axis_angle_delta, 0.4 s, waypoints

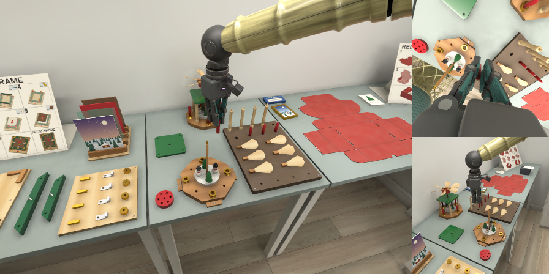R 675 75 187, 1 -1 -100, 71 -71 1, 11. Camera 133 14 575, 74 13 -66, 17 -99 0

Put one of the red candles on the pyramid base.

position: -11.8 7.2 -5.0; rotation: 0.24 0.97 -0.01 0.4; gripper: 0.8
